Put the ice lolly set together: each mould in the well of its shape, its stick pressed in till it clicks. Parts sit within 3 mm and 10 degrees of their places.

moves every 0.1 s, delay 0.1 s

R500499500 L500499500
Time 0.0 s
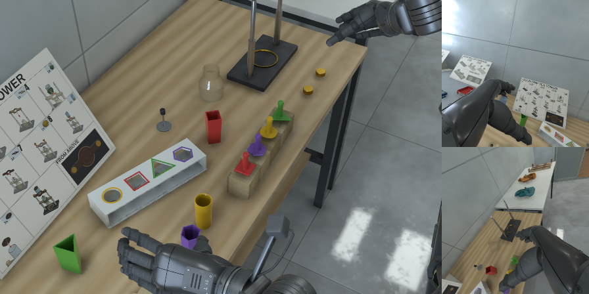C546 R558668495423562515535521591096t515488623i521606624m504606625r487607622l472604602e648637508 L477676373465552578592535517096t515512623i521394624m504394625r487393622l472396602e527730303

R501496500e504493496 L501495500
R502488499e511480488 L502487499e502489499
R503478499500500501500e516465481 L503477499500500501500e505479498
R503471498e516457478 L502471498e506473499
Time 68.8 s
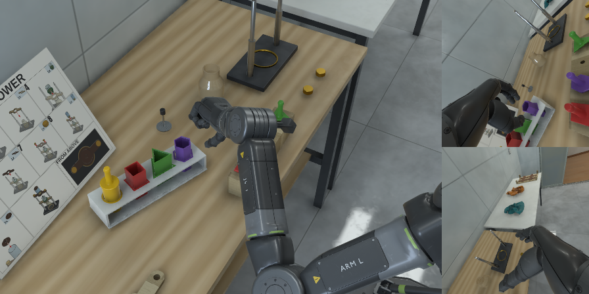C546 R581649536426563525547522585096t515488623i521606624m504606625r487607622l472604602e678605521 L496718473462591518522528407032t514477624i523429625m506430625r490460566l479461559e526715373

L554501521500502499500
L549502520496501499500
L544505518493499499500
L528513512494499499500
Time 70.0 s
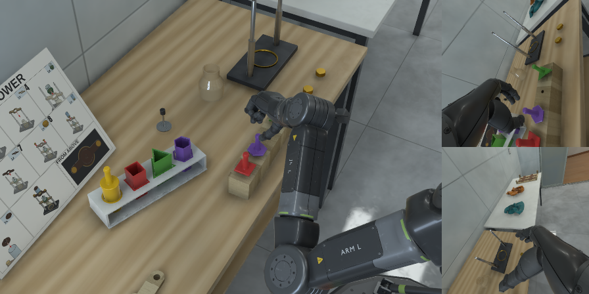C546 R581649536426562525547522585096t515488623i521606624m504606625r487607622l472604602e678605521 L521725483463592512522521405032t514477624i523429625m506430625r490460566l479461559e532722385

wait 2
L499499499
L498498499
hold
L499499499
hold
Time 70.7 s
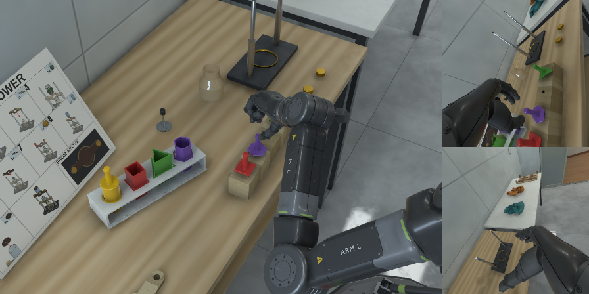C546 R581649536426562525547522585096t515488623i521606624m504606625r487607622l472604602e678605521 L520725483463592512522521405032t514477624i523429625m506430625r490460566l479461559e532722385

hold
L500507499
L500515499
L500523499499500500500
L499524499
L499522499
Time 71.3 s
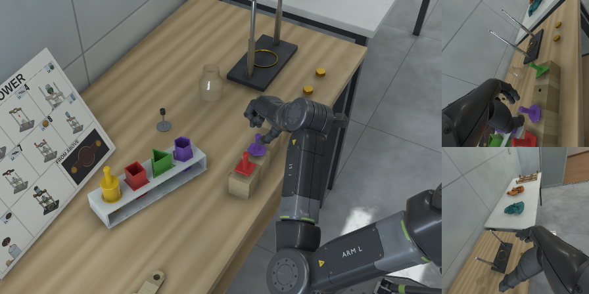C546 R581649536426562525547522585096t515488623i521606624m504606625r487607622l472604602e678605521 L521731483463592512522521405032t514477624i523429625m506430625r490460566l479461559e534724383

L499518499
L500511499
hold
hold
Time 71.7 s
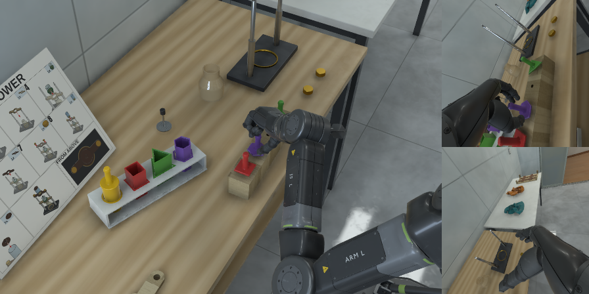C546 R581649536426562525547522585096t515488623i521606624m504606625r487607622l472604602e678605521 L520737483463592512522521405032t514477624i523429625m506430625r490460566l479461559e536726381

hold
Lt501497500i500503500m500503500
L500501499t501495500i500505500m500505500
hold
Lt500496500i500505500m500505500
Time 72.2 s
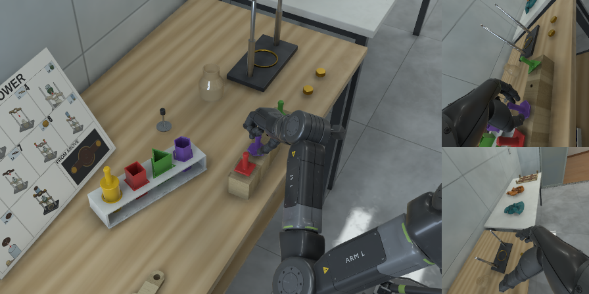C546 R581649536426562525547522585096t515488623i521606624m504606625r487607622l472604602e678605521 L521738483463592512522521405024t515473624i523433625m506434625r490460566l479461559e536726381

Lt500496500i500505500m500505500
L499499500t500496500i500505500m500505500
Lt500496500i500505500m500505500
Lt500496500i500505500m500505500
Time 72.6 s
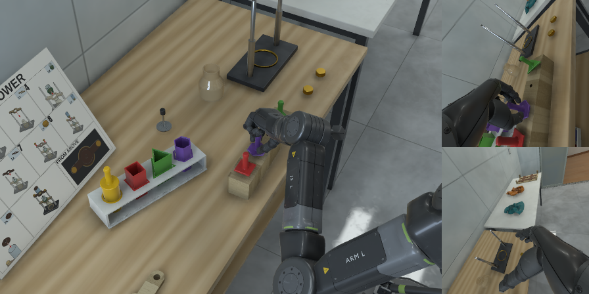C546 R581649536426562525547522585096t515488623i521606624m504606625r487607622l472604602e678605521 L521737483463592512522521405014t515469624i523439625m506440625r490460566l479461559e536726381

Lt500496500i500505500m500505500
L500499499t500496500i500505500m500505500
L500495499t500498500i500505500m500505500
L500490499t499500500m500500499
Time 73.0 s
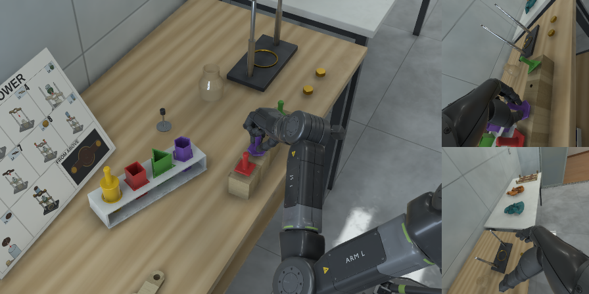C546 R581649536426562525547522585096t515488623i521606624m504606625r487607622l472604602e678605521 L521737483463592512522521405008t515467625i524444626m507444626r490460566l479461559e536726381

L499484499t500492498i499503499m500503498
L499481499t501485495i499504498m499505497r500500497l500500498
L499475499t502482494i499505497m499507497
L500471500t502487496i499505498m499506498r500500497l501500497
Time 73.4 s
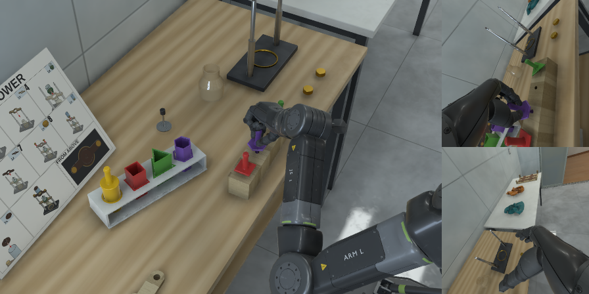C546 R581649536426562525547522585096t515488623i521606624m504606625r487607622l472604602e678605521 L521731483463592512522521405005t515465624i524444626m506445625r490460564l479461558e534724384

L500470500i498507497m500507497r500500497l501500497e488488510
L500475499r500500497
L499484499r500500497l500500498
Lt501488496m499505498r500500497l500500498
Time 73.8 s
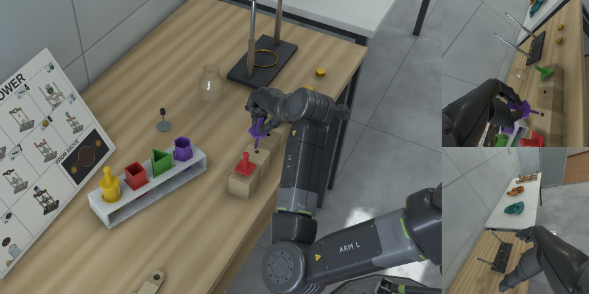C546 R581649536426562525547522585096t515488623i521606624m504606625r487607622l472604602e678605521 L521721483463592512522521405005t515465624i523445625m507446625r490460561l479461555e530720387

hold
Lt501487496r500499497l500499498
hold
L493498499500502500500
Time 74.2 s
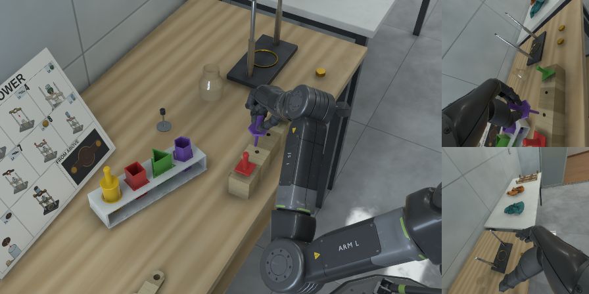C546 R581649536426562525547522585096t515488623i521606624m504606625r487607622l472604602e678605521 L520721483463592512522521405004t515465624i523444625m506446625r490459558l479460553e530720387

L480495499500505499500r499499499l500499499
L463491498499508499500
L449489498498511498500
L442487498498512498500r500498499l500499499
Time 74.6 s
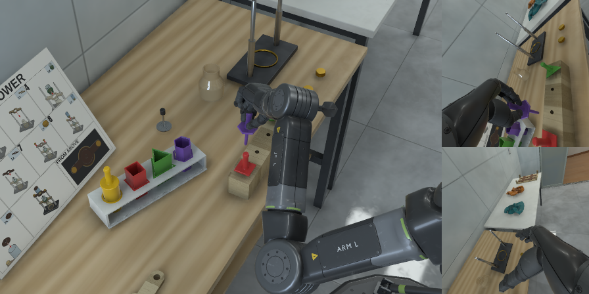C546 R581649536426562525547522585096t515488623i521606624m504606625r487607622l472604602e678605521 L510719483465593513513519403004t515465624i523444625m505446625r490459557l478459552e526715384

L438486497498513497500t501485495i499508497m500506497
L439485497498513497500t502484495i498509497m500507497
L440485498498513497500t502483494i498510496
L449490498499512498500
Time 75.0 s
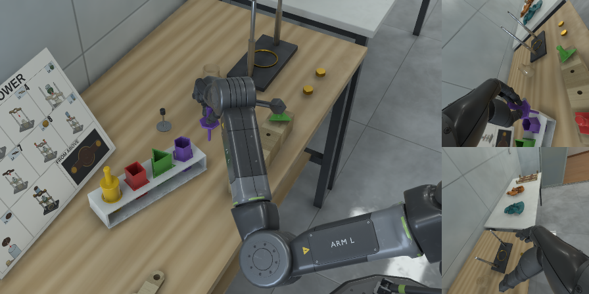C546 R581649536426562525547522585096t515488623i521606624m504606625r487607622l472604602e678605521 L487714482472595515497515401004t515464624i523444625m506446625r490457556l478458551e518703384

L462499499499509499500m500507496
L478505499
L490504499500502500500
hold
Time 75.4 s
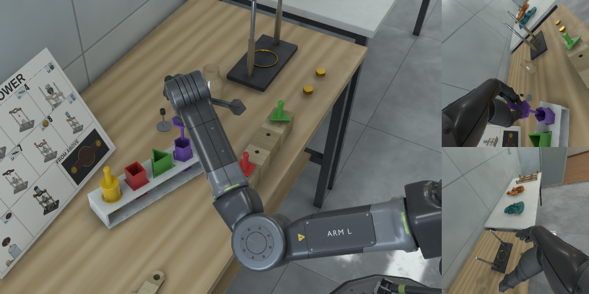C546 R581649536426563525547522585096t515488623i521606624m504606625r487607622l472604602e678605521 L476714482474595517489514402004t515464624i524445625m506446625r490457556l478458551e517699387

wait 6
L501499499
hold
hold
L501499499
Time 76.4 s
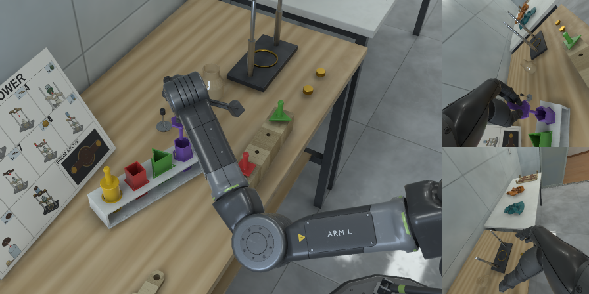C546 R581649536426563525547522585096t515488623i521606624m504606625r487607622l472604602e678605521 L476714482474595517489515402004t515464624i524445625m506446625r490457556l478458551e517699387

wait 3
L500505499500500499500
L500513499
L500521499
L500526499500500499500
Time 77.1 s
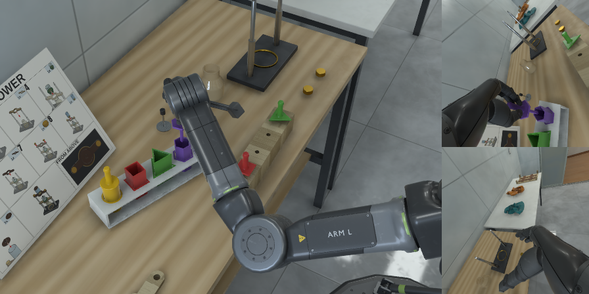C546 R581649536426563525547522585096t515488623i521606624m504606625r487607622l472604602e678605521 L476717482475595517489515402004t515464624i524445625m506446625r490457556l478458551e517701387

L500526499
L501525499
L501519499
L501514499
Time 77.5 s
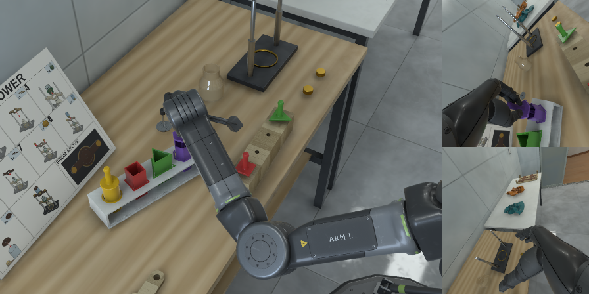C546 R581649536426563525547522585096t515488623i521606624m504606625r487607622l472604602e678605521 L476727482476596517489515402004t515464624i524445625m506446625r490457556l478458551e520705386

L500510499
L500509500
L500510499
L501512499
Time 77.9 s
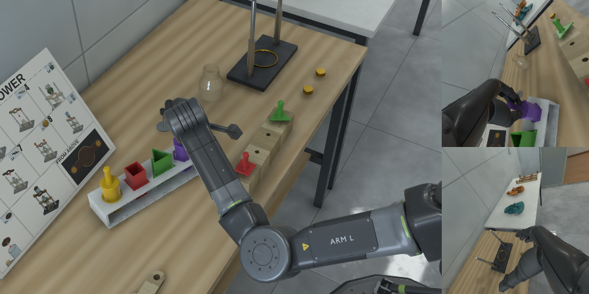C546 R581649536426562525547522585096t515488623i521606624m504606625r487607622l472604602e678605521 L476731482476595517489515402004t515464624i524445625m506446625r490457556l478458551e520706386

L500512499m500506498
hold
hold
hold
L500503499
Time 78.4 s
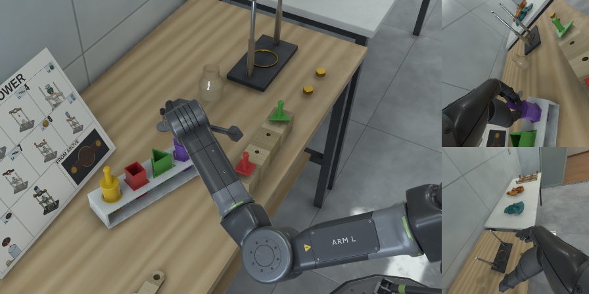C546 R581649536426562525547522586096t515488623i521606624m504606625r487607622l472604602e678605521 L476731482475595518489516402003t514464624i524445625m506445625r490457556l478458551e521707386

L500497499
L500491499
L500488500
L500488500
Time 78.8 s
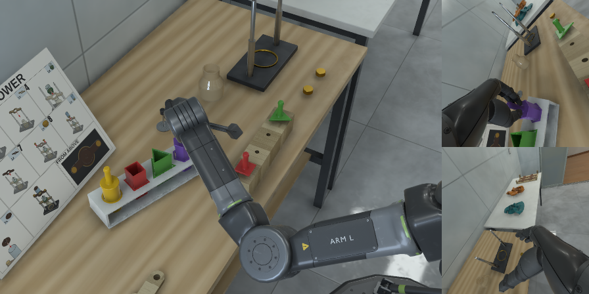C546 R581649536426563525547522585096t515488623i521606624m504606625r487607622l472604602e678606521 L476729482476596517489515402004t515464624i524445625m507445626r490457556l478458551e520706386

hold
hold
hold
L500499499
L500501499t504484494i498511496m499508496
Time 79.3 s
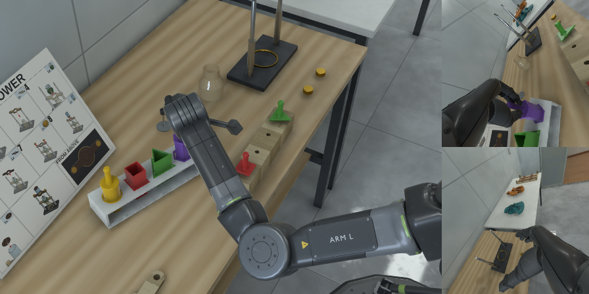C546 R581649536426563525547522585096t515488623i521606624m504606625r487607622l472604602e678605521 L476728482476596517489515402004t515464624i524445625m507445626r490457556l478458551e519705387

L500505499
L500509499
L500509499t502489497i497508497m500504498
L501506499
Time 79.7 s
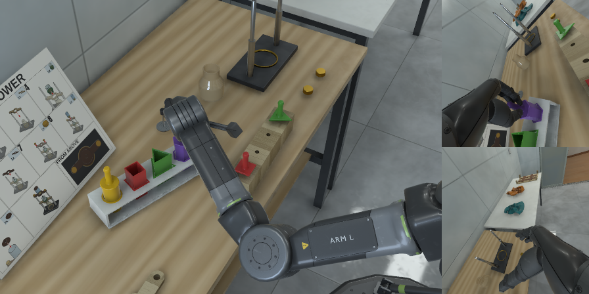C546 R581649536426563525547522585096t515488623i521606624m504606625r487607622l472604602e678605521 L476730482476596517489515402003t516464624i524445625m506446625r490457556l478458551e520706386

L501502499
Lt502487496
Lt502485495i498510497m500505498
Lt503483494i498510496m500506497
Lt502487496i499508497m500505498
L500502499t501496499i500503499m500502499
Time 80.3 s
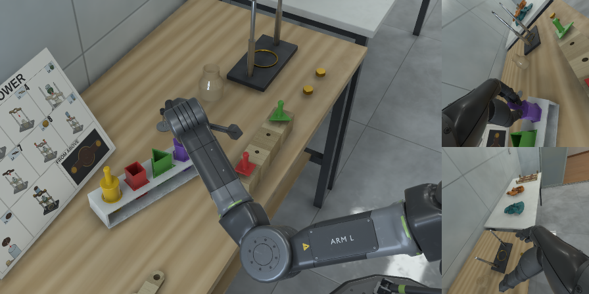C546 R581649536426563525547522585096t515488623i521606624m504606625r487607622l472604602e678605521 L476731482476596517489515402004t516464624i524444626m507445626r490457556l478458551e520706386

Lt500501500i500499500m500499500
Lt500502500i499498500
Lt500502500i499498500m500498500
Lt500502500i499498500m500497500
Lt500505500i500494500m500492500r500501501l500501501
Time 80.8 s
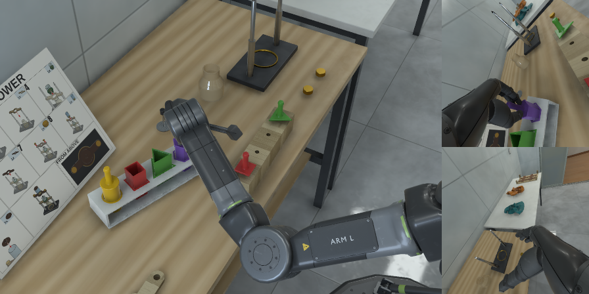C546 R581649536426563525547522585096t515488623i521606624m504606625r487607622l472604602e678605521 L476731482476596517489515402010t515467625i523442626m507443626r490457556l478458551e520707386

L500493500t500510500i500489500m499487500r500501502l500500503
L500487500t500513500i501489500m500488500r500502506l500501504
L500482500t500509500r500501504l501502506
L502481499t500502500r500503504
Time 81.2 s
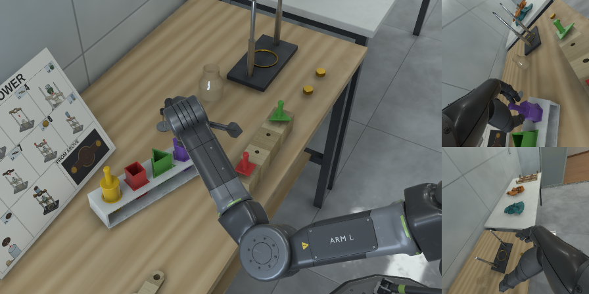C546 R581649536426563525547522585096t515488623i521606624m504606625r487607622l472604602e678605521 L476728482476596517489515402033t515479625i524430626m506430626r490459561l478459555e520705387

L507476496500498501500r500502503l500501502
L516473493501496501500t500498500r500501503l500500502
L532478487502492502500r500500502
L547488482502488503500
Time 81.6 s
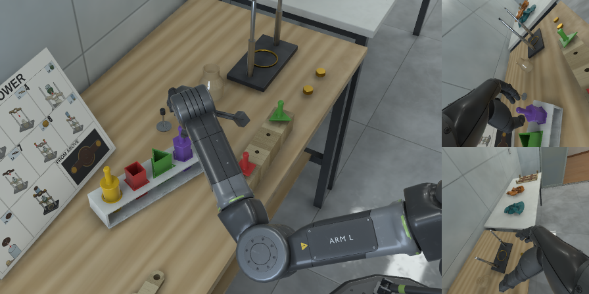C546 R581649536426563525547522585096t515488623i521606624m504606625r487607622l472604602e678605521 L482719480474595517494516401033t515477624i524430626m507429626r490461564l478460558e519705383

L557496478503485503500r500499502
L560498478503484503500
L558502479503484503500l501501501
L553505481502486503500
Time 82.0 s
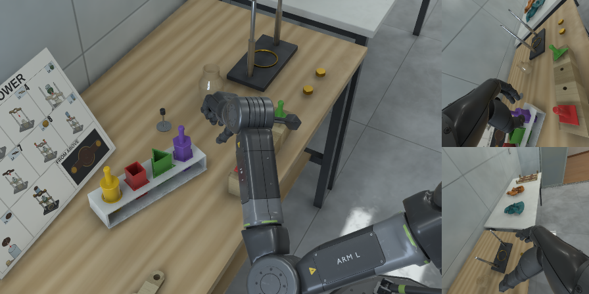C546 R581649536426563525547522586096t515488623i521606624m504606625r487607622l472604602e678605521 L503718472466593515513520403032t515477624i524430626m507429626r490460566l478461559e524713373

L537515486501490502500
L520521492500494501500
L507519497
L502509499
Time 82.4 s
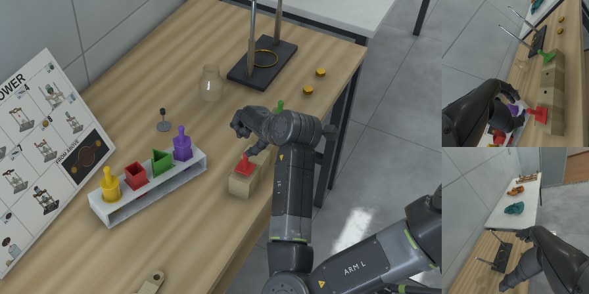C546 R581649536426562525547522585096t515488623i521606624m504606625r487607622l472604602e678605521 L513724468463592512522521405032t515477624i524430626m507429626r490460566l479461560e530720370

hold
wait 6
L499500500
L498500500
hold
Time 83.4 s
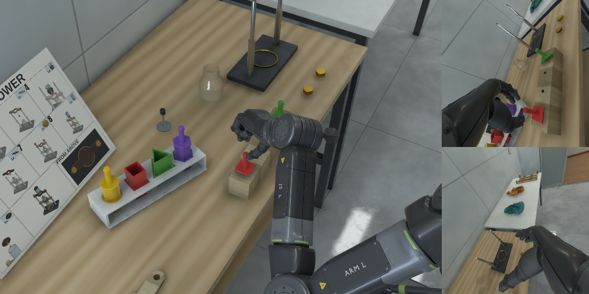C546 R581649536426562525547522585096t515488623i521606624m504606625r487607622l472604602e678605521 L513725468463592512522521405032t515477624i524430626m507429626r490460566l479461560e530720370

hold
hold
L500507500
L500515500
L500523499
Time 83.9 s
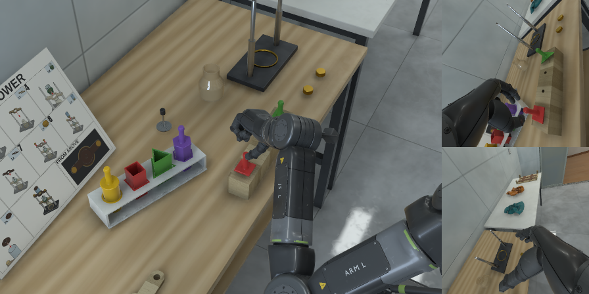C546 R581649536426562525547522585096t515488623i521606624m504606625r487607622l472604602e678605521 L513727469463592512522521405032t515477624i524430626m507429626r490460566l479461560e531721369

L499523499
L500522499
L500517500
L500511499
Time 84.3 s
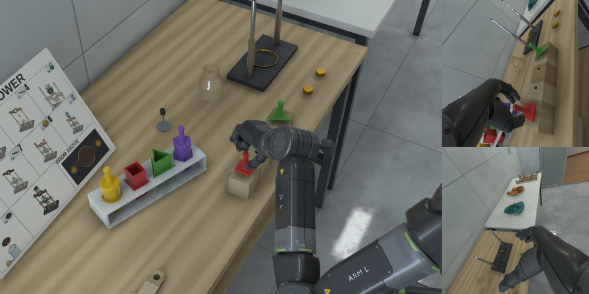C546 R581649536426562525547522585096t515488623i521606624m504606625r487607622l472604602e678605521 L513735468463592512522521405032t515477624i524430626m507429626r490460566l479461560e534724366

hold
hold
hold
L500500500t500497500i500504500m500503500
L500501500t500495500i500507500m500506500
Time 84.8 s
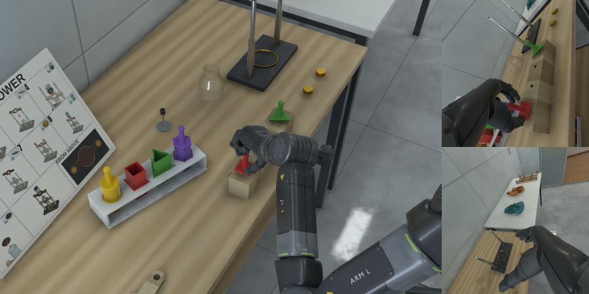C546 R581649536426562525547522585096t515488623i521606624m504606625r487607622l472604602e678605521 L513737468463592512522521405032t515477624i524430626m507430626r490460566l479461560e535724366

Lt500495500
Lt500495500i500507500m500506500
Lt500495500i500507500m500506500
Li500507500m500506500
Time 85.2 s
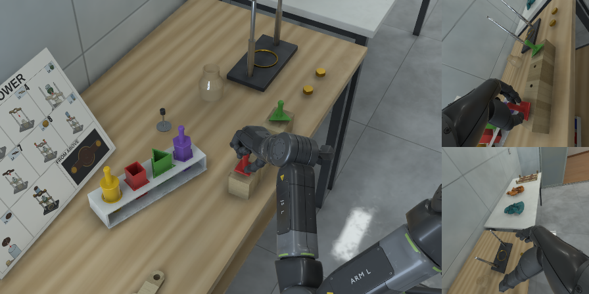C546 R581649536426562525547522585096t515488623i521606624m504606625r487607622l472604602e678605521 L513738468463592512522521405017t516471624i524439626m507437626r490460566l479461560e535724366

Lt499496500i500507500m500506500
Lt499495500i500507500m500506500
Lt500495500i500507499m500506500
Lt500499500i499503499m500506500
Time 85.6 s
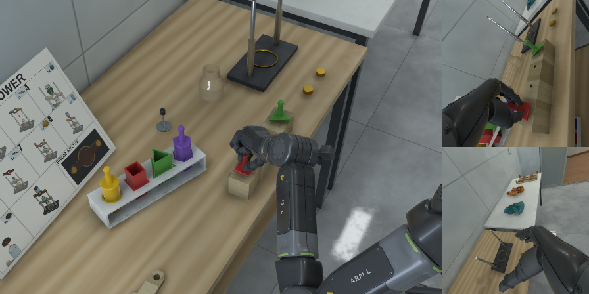C546 R581649536426562525547522585096t515488623i521606624m504606625r487607622l472604602e678605521 L513737468463592512522521405007t515467625i525446627m507444626r490460566l479461560e535724366

L499495500t501495498i499505498m499503498
L499490500t502487496i498506498m499504497r500500498l500499498
L499485500t502480493i498509497m499506496r500500497l501500497
L500481499t502480493m500507496
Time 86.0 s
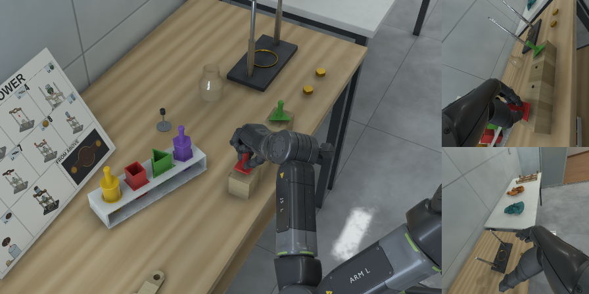C546 R581649536426562525547522585096t515488623i521606624m504606625r487607622l472604602e678605521 L513735469463592512522521405005t515466624i524447626m506445625r490460564l479461558e534723367

L500476499i497511496m500508496r500500497l501500497
L500471499r500500497
L499471500t502483494m499509496l500500497
L499475500i497510496r500500497l500500498
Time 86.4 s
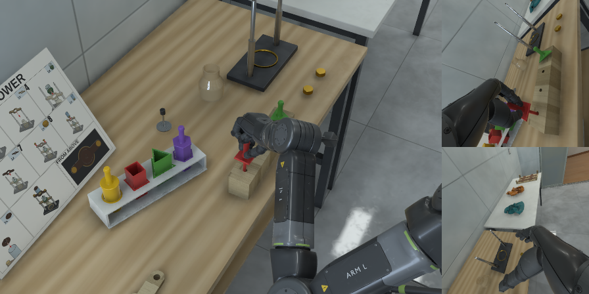C546 R581649536426562525547522585096t515488623i521606624m504606625r487607622l472604602e678605521 L513725468463592512522521405004t514465624i525448626m507445625r490460561l479461555e530720370

L500484500
Lt503482494m499508496r500499497l500499498
hold
hold
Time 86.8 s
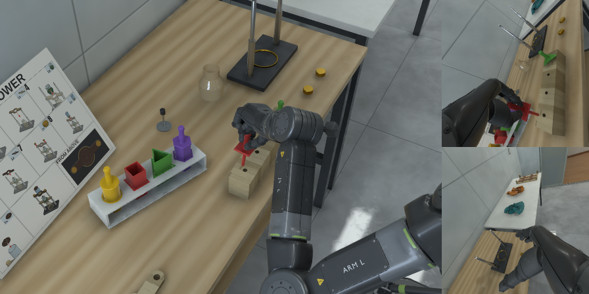C546 R581649536426562525547522585096t515488623i521606624m504606625r487607622l472604602e678605521 L513721468463592512522521405003t514465624i525448626m506446625r490459558l479460553e529719371

L489490498501502500500r499499498l500499499
L478480497502505501500
L464469494503507501500
L458465493503508501500r500498499l500499499
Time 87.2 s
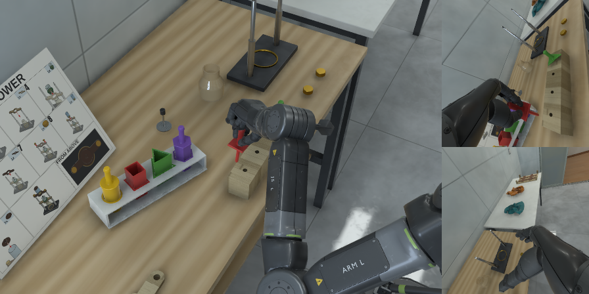C546 R581649536426562525547522585096t515488623i521606624m504606625r487607622l472604602e678605521 L506715468463592515517523404003t514465624i525448626m506446625r490459556l478459552e526714370

L450466492503509501500
L445472492502509501500
L440483492501509501500
L438491492500508500500
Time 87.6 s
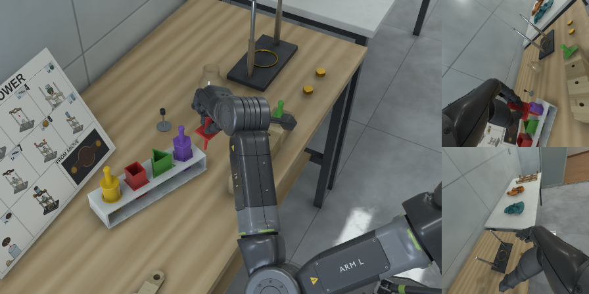C546 R581649536426562525547522586096t515488623i521606624m504606625r487607622l472604602e678605521 L486705465464591522505525403003t514465624i525448626m506446625r490457556l478458551e520705367

L437501492499508499500
L438507492498508498500
L441513493497508496500
L445517494496508495500
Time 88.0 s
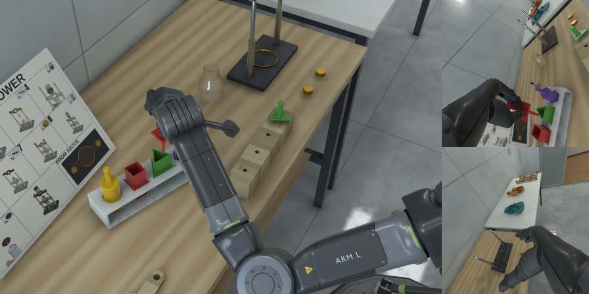C546 R581649536426563525547521585096t515488623i521606624m504606625r487607622l472604602e678605521 L463707463470592523496523403003t514465624i525448626m506446625r490457556l478458551e516698372

L458520495497506495500
L473521497498504497500
L487514497
L496506498
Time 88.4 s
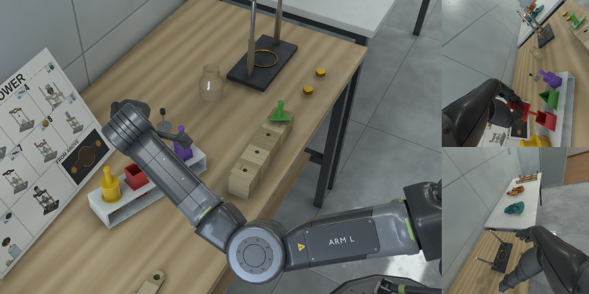C546 R581649536426563525547521585096t515488623i521606624m504606625r487607622l472604602e678605521 L451714462476595522491520403003t514465624i525448626m506446625r490457556l478458551e514693380

L500500499
hold
hold
hold
Li496511495
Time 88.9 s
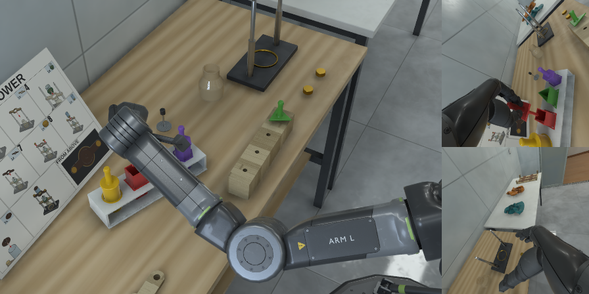C546 R581649536426563525547521585096t515488623i521606624m504606625r487607622l472604602e678605521 L451714462476594522491520403003t514465624i525448626m506446625r490457556l478458551e514694380

hold
hold
hold
hold
